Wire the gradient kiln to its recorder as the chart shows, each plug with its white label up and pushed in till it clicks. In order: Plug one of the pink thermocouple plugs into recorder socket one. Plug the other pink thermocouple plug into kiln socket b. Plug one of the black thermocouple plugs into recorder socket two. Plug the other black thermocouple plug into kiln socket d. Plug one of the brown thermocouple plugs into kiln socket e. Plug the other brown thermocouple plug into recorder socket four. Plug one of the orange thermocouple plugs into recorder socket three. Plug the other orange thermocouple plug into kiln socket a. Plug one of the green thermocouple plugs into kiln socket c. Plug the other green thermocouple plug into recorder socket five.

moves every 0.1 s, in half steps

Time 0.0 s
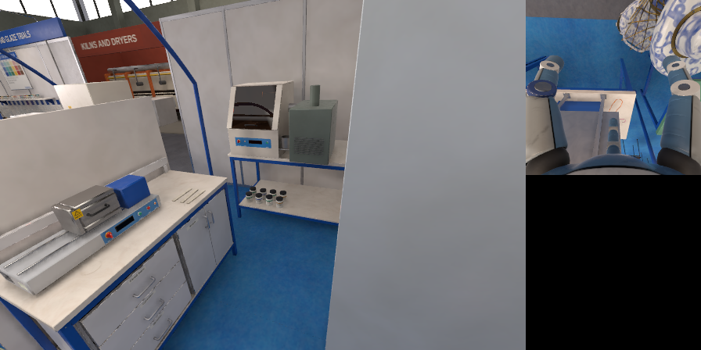C526 R999649645501600500564499423142t500418647i571541647m429541647e999592661

hold
E491495
E468483
E435466
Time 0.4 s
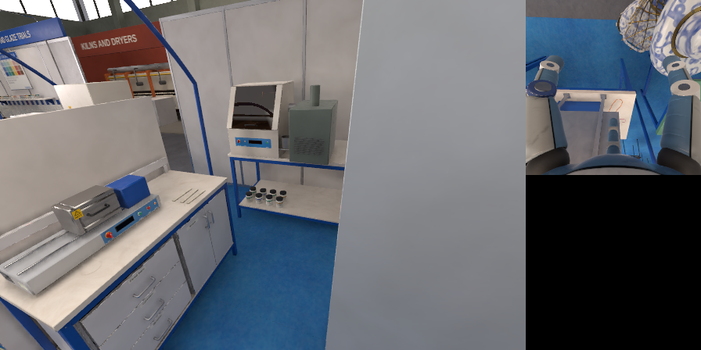C526 R999649645501600500564499423142t500418647i571541647m429541647e999592661

E401449
E376436
E363429
E366430
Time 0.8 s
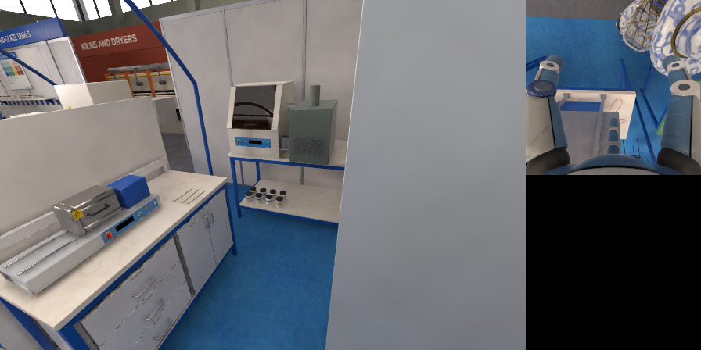C526 R999649645501600500564499423142t500418647i571541647m429541647e999592661

E383439
E413455
hold
hold
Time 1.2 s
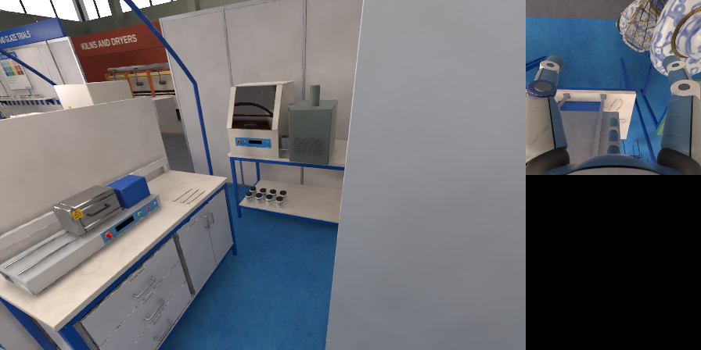C526 R999649645501600500564499423142t500418647i571541647m429541647e999592661

hold
hold
hold
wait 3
B501498500
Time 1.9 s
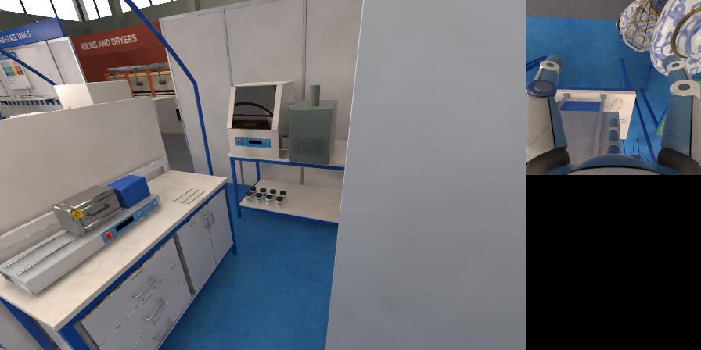C526 R999649645501600500564499423142t500418647i571541647m429541647e999592661

B501495499
B502492499
B503489499
B505485498
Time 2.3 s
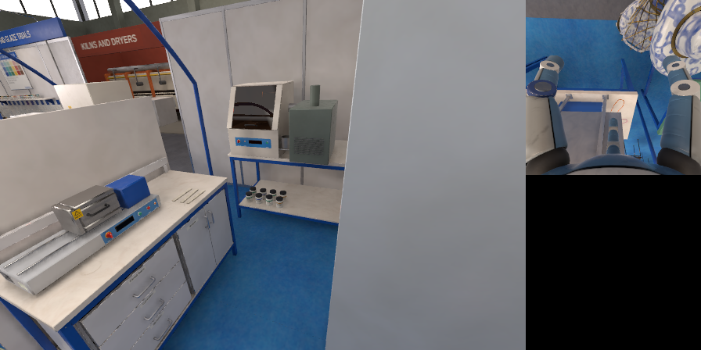C526 R999649648501600500563500423142t500418647i571541647m429541647e999592663

B506482498
B506479498
B507476497
B508473497
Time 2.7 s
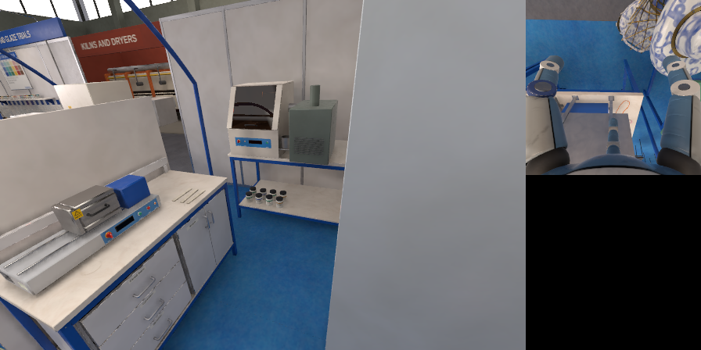C526 R999649654501600500563499422142t500418647i571541647m429541647e999592668

B509470496
B509467496
B510464496
B511461496
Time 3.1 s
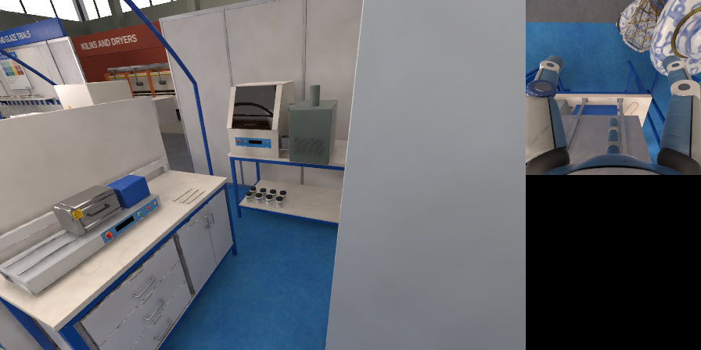C526 R999649664501600500562500422142t500418647i571541647m429541647e999592676

B512458495
B513456495
B514453494
B514451494
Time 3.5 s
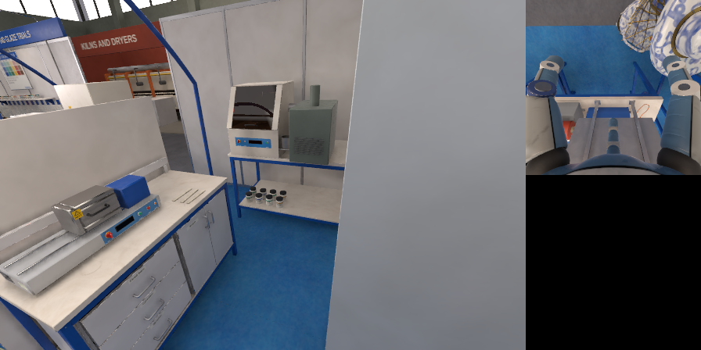C526 R999649676501600500561500421142t500418647i571541647m429541647e999592687

B515449494
B516446494
B516444494
B516442493
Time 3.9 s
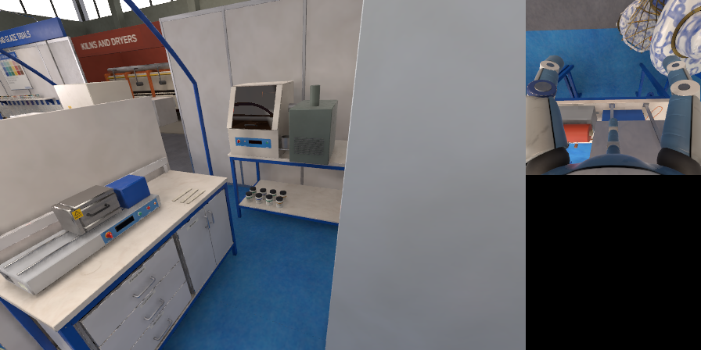C526 R999649692501600500559499419142t500418647i571541647m429541647e999592702

B517440493
B518438493
B519437493
B519435492
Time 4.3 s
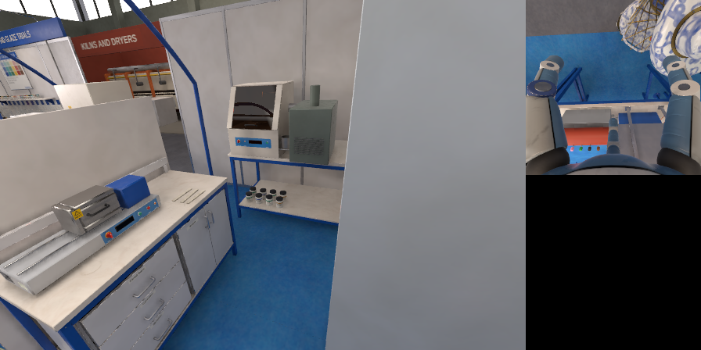C526 R999649709501600500558499418142t500418647i571541647m429541647e999592718

B519433492
B519431492
B520431492
B521430492
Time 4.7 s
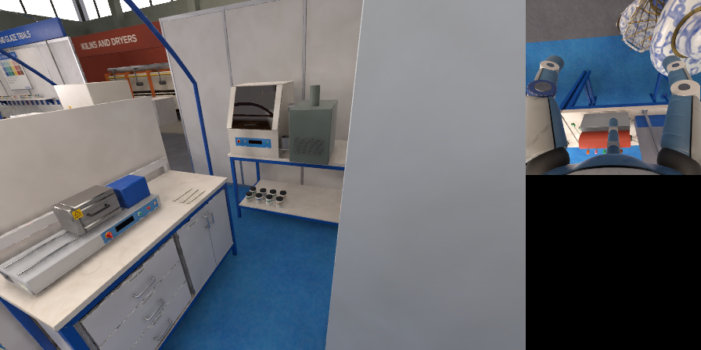C526 R999649732501600500555499417142t500418647i571541647m429541647e999592737

B521429492
B520428492
B521427491
B521426491
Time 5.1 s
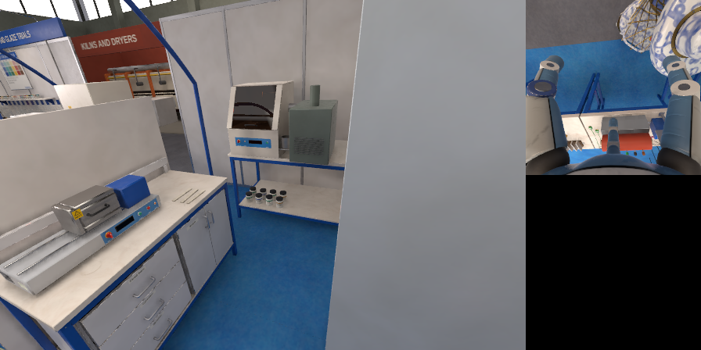C526 R999649755501600500553499415142t500418647i571541647m429541647e999592758

B521426491
B521426492
B521426492
B521426491
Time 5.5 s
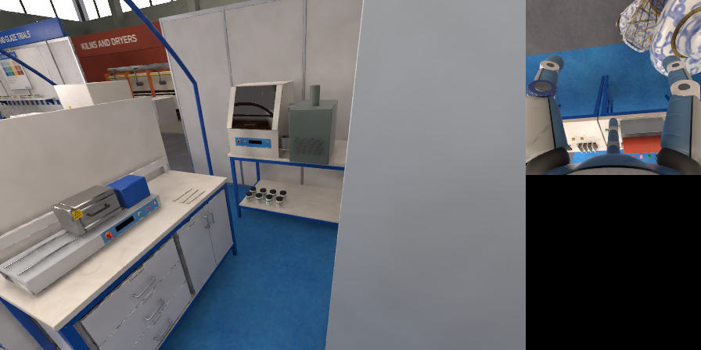C526 R999649776501600500552499414142t500418647i571541647m429541647e999592780

B521426491
B521427491
B521427492
B521427492
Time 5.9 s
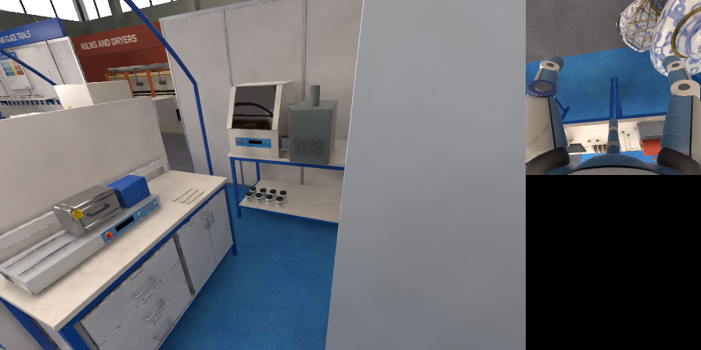C526 R999649803501600500549499413142t500418647i571541647m429541647e999592802

B521428492
B521430492
B520431492
B519432492
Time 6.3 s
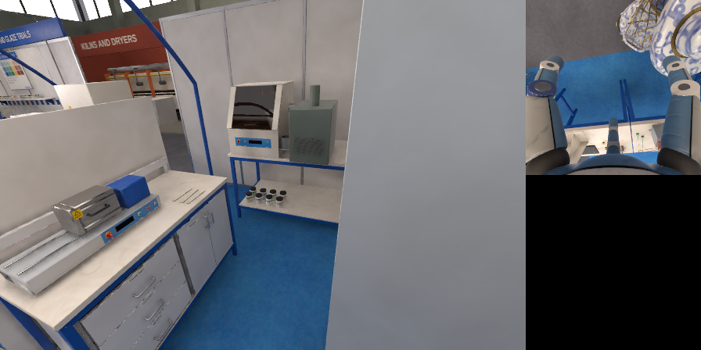C526 R999649827501600500547499412142t500418647i571541647m429541647e999592824

B519433492
B519434492
B519436492
B518437493
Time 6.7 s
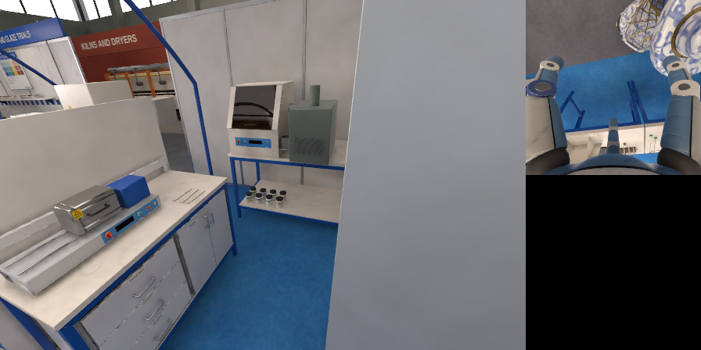C526 R999649850501600500545499411142t500418647i571541647m429541647e999592845

B517439493
B517441493
B517444493
B516446494
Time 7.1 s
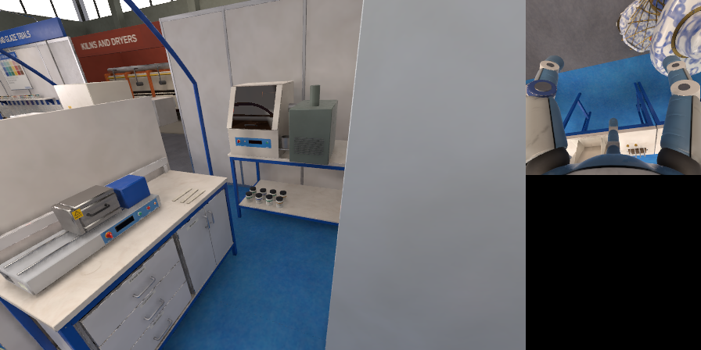C526 R999649871501600500543499410142t500418647i571541647m429541647e999592864

B515447494
B514449494
B514452494
B513455495
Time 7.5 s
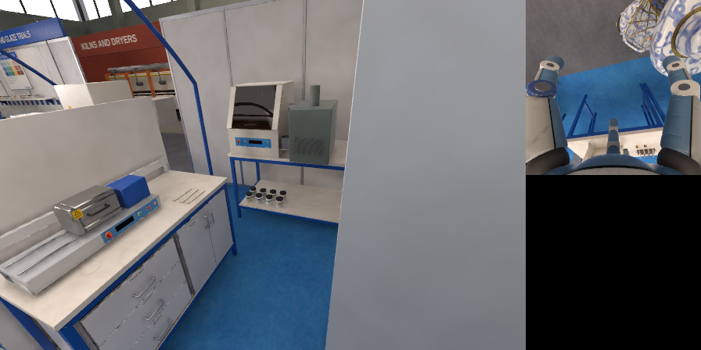C526 R999649889501600500541499409142t500418647i571541647m429541647e999592881

B512458495
B511461495
B511463496
B510466496
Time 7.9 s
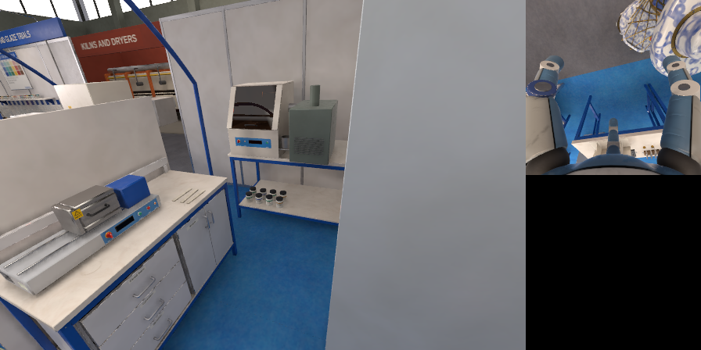C526 R999649903501600500540499409142t500418647i571541647m429541647e999592895

B509468496
B508472497
B508475498
B507478497
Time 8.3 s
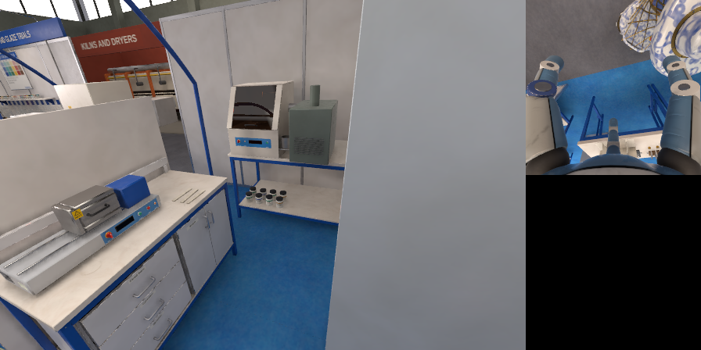C526 R999649913501600500540499408142t500418647i571541647m429541647e999592904

B506480497
B504484498
B503488499
B503491499
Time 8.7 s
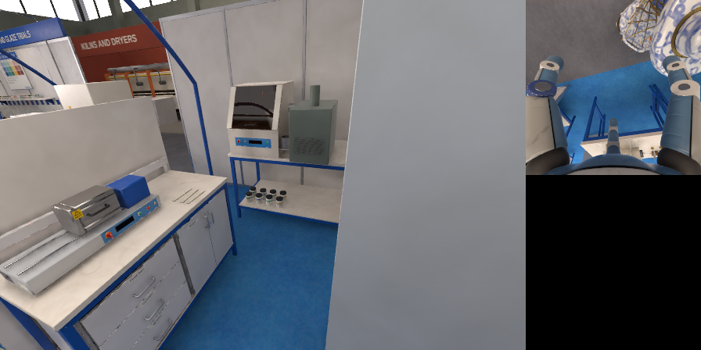C526 R999649918501600500539499408142t500418647i571541647m429541647e999592910

B502493499
hold
B501498500
B503497500
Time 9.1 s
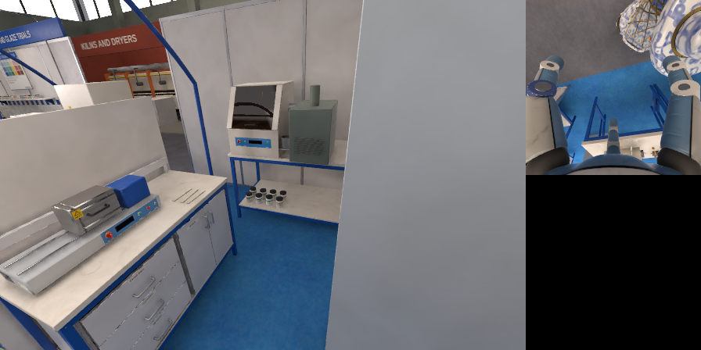C526 R999649919501600500539500408142t500418647i571541647m429541647e999592912

B505495500
B506492501
B508489501
B511486500
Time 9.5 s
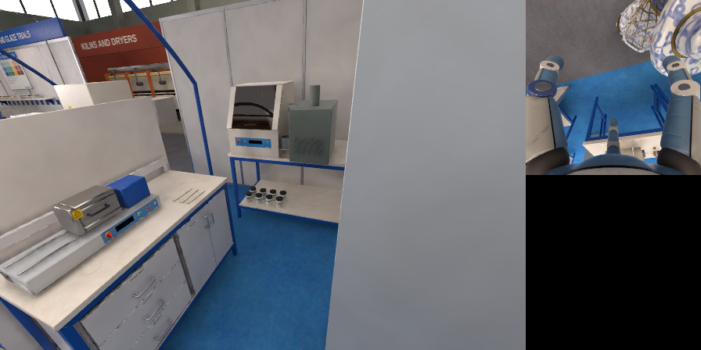C526 R999649922501600500539499408142t500418647i571541647m429541647e999592914

B513484500
B515481501
B517478501
B520476501
